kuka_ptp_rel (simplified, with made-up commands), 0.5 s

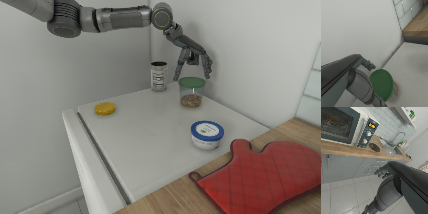R joints 28 47 96 43 -84 12, 688 -494 243, 0 0 -100, 100 0 0, 114, tips 18 -13 147, 25 124 148, 5 125 149, -15 125 145, -33 123 122. L joints 14 58 73 45 -58 18, 616 742 126, 1 1 -100, -90 -43 -1, 114, tips 18 11 148, 28 -119 150, 8 -123 150, -12 -48 78, -25 -47 70. Torso joints 883. Camera 661 -26 391, -19 86 -47, 98 22 -1

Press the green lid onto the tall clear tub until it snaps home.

L: GRIP(86.7)
L: SET_thumb({thumb_x -0.1, thumb_y -17.1, thumb_z 0.2})
L: SET_index({index_x 0.6, index_y 13.9, index_z 0.6})
L: SET_middle({middle_x 0.0, middle_y 14.6, middle_z -0.6})
